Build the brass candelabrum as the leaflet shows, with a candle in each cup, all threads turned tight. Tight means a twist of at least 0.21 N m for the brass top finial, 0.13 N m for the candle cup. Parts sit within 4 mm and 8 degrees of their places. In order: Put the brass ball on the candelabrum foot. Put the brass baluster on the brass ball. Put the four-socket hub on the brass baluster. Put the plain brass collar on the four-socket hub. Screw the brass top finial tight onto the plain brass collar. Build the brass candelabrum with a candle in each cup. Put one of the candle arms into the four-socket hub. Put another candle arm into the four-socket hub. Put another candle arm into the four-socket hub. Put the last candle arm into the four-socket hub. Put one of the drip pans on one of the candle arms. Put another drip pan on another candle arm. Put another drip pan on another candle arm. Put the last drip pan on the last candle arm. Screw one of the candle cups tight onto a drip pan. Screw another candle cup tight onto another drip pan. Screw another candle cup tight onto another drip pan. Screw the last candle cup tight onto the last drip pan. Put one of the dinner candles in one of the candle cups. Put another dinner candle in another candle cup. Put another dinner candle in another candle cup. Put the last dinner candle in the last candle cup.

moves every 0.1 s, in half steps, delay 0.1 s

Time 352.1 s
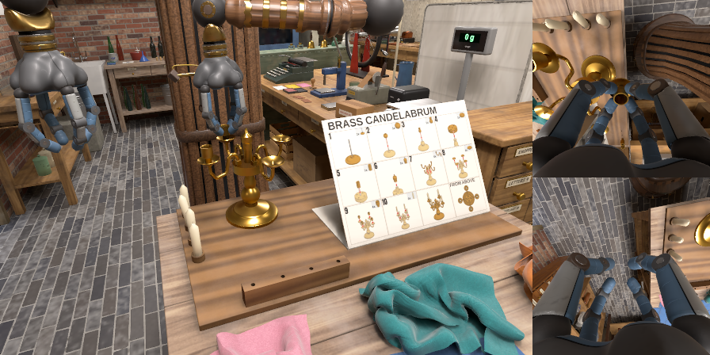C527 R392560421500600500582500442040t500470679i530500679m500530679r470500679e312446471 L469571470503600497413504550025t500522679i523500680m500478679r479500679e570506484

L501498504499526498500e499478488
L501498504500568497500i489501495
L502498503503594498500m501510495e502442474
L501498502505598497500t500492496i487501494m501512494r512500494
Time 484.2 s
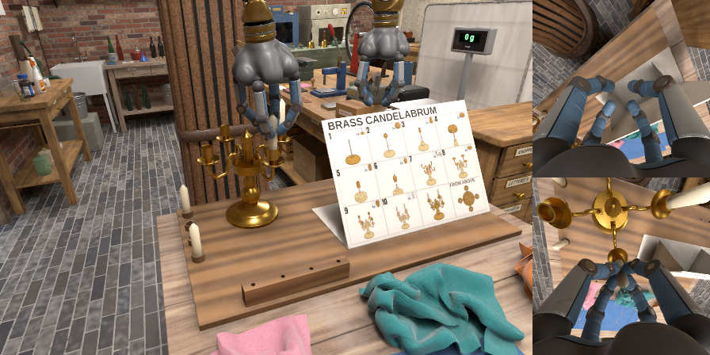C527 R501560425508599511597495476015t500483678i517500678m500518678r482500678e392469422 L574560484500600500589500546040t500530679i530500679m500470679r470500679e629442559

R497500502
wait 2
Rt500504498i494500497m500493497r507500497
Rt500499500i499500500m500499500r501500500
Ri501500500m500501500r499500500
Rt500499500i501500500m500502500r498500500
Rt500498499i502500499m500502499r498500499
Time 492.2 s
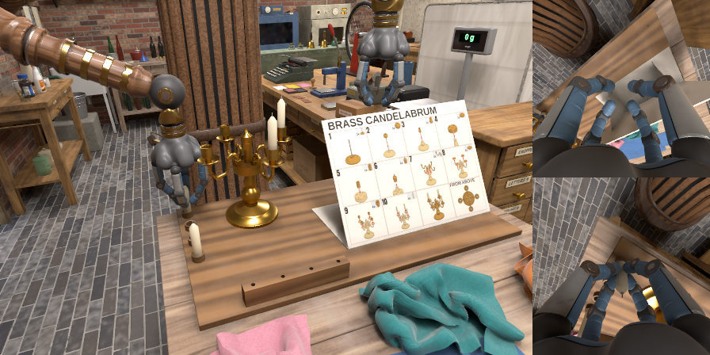C527 R441613448500600500600500509014t500484680i518500679m501518680r483500680e349494442 L574560484500600500589500546040t500530679i530500679m500470679r470500679e629442559

Ri489500494m499486493r513500493
R500482503t500510495
R500454503
R503430505500496500500
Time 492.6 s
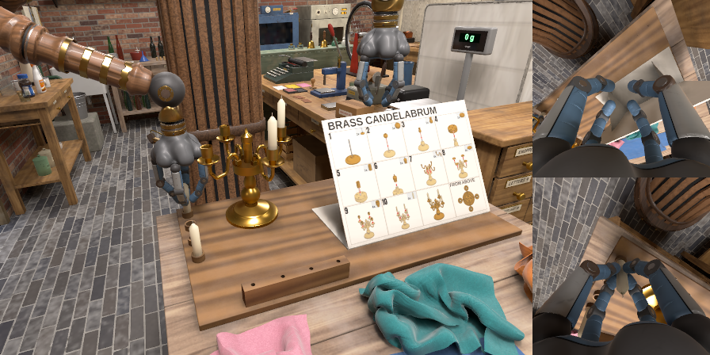C527 R441611448500600500600500509014t500484679i518500679m500518680r483500679e349493442 L574560484500600500589500546040t500530679i530500679m500470679r470500679e629442559

R511414509500488500500i488500493m500485492r514500492
R520408518500478500500t500511494i486500492m500483491r516500491e518436473
R529404524497470500500t500512494i485500492e529430468
R537404528497466500500e535430466
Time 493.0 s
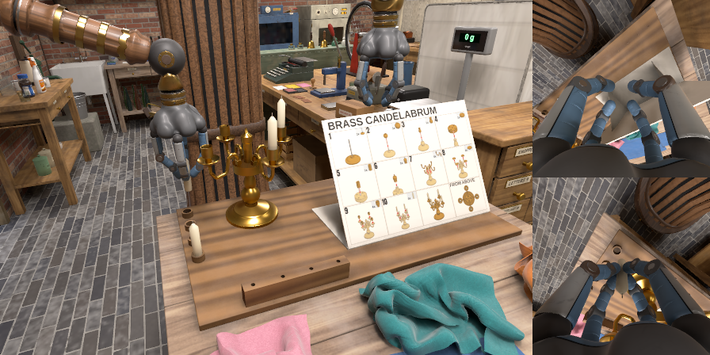C527 R444592451500600499598500521014t500484679i517500679m501518680r483500679e349481438 L574560484500600500589500546040t500530679i530500679m500470679r470500679e629442559

R537404528500466500500
R538404530500466500500
R536404531499464498500
R537408532499464498500
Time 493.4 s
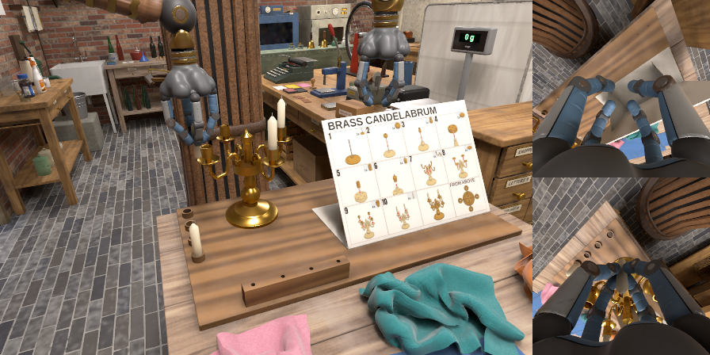C527 R453571457501600498589500545014t500485680i517500679m501518680r483500679e357466432 L574560484500600500589500546040t500530679i530500679m500470679r470500679e629442559

R544412535498464501500e558434474
R553424541498462501500e577444473
R566444549498462501500e591464470
R562468547500468500500e589486477
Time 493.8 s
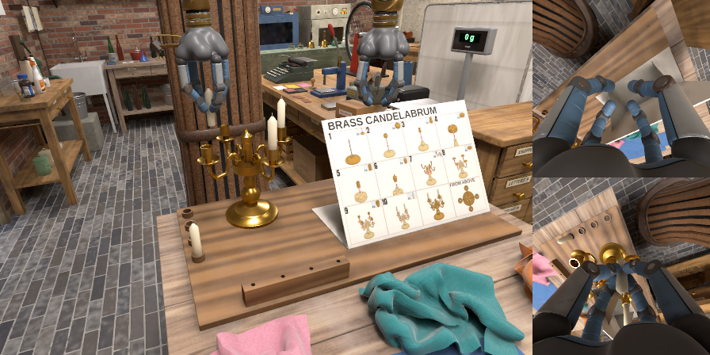C527 R464553465502600496573501568014t500485680i517500679m501518680r483500679e370453427 L574560484500600500589500546040t500530679i530500679m500470679r470500679e629442559

R546486534500480500500
R524496520499488498500
R505498511t500508496i490500494m499487493r512500494
hold
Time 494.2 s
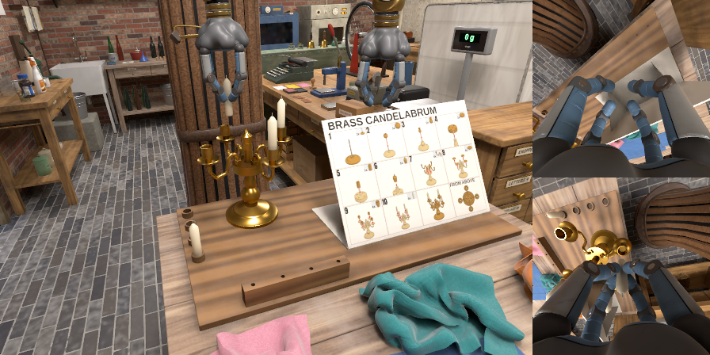C527 R473550471502600496562502578014t500485680i517500679m501518680r483500679e385451423 L575560484500600500589500546040t500530679i530500679m500470679r470500679e629442559

hold
hold
hold
hold
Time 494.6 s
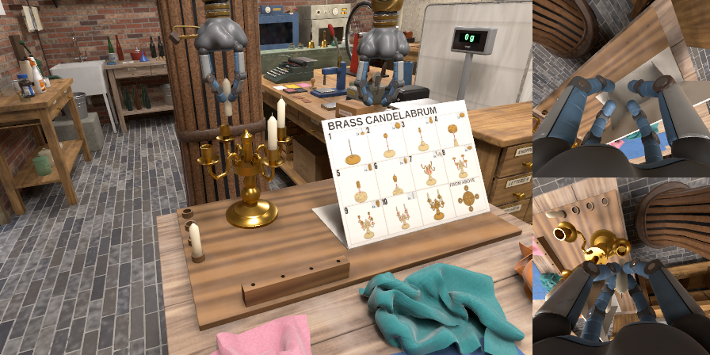C527 R472550471502600496563502578014t500484680i518500678m500518680r483500680e385451423 L574560484500600500589500546040t500530679i530500679m500470679r470500679e629442559

hold
hold
hold
hold
hold
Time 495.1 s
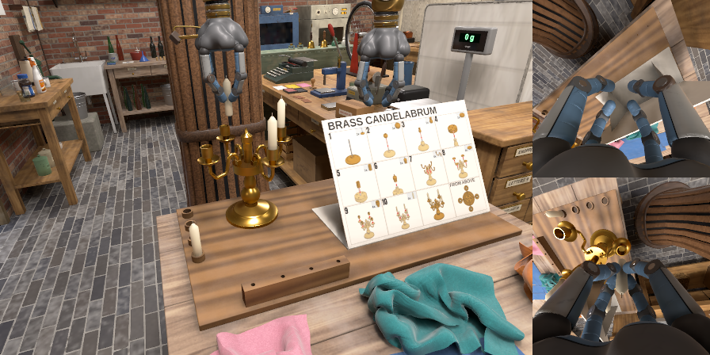C527 R473550471502600496563502578014t500484680i518500678m500518680r483500680e385451423 L574560484500600500589500546040t500530679i530500679m500470679r470500679e629442559

R496500501
hold
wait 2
R483514500
R472528498
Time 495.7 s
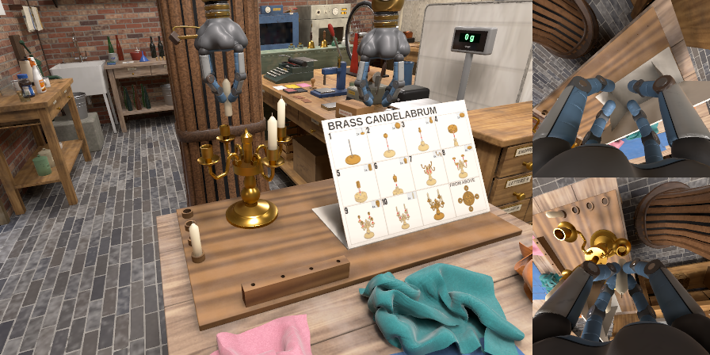C527 R472551471503600496563502578014t500484680i518500678m500518680r483500680e385451423 L574560484500600500589500546040t500530679i530500679m500470679r470500679e629442559

R476528500
R487522499
R496516501498500501500t500509495i489499494m499486492r513501492
R498510501
